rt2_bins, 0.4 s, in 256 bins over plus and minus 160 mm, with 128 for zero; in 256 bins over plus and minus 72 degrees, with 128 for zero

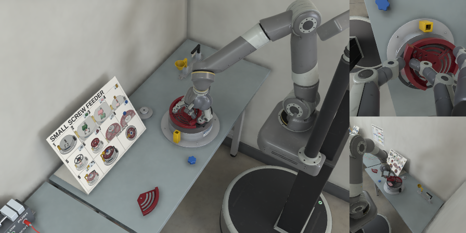R 420 223 165, 10 -6 -99, 99 -8 10, 6, tips 0 -17 175, 30 94 177, 0 12 178, -30 94 176. Base. Camera -129 1231 1415, 37 -57 -74, -84 -55 0

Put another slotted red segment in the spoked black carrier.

0 116 101 108 131 127 102 255 128 128 128 128 128 128 128 128 128 128 128 128 128 128 128
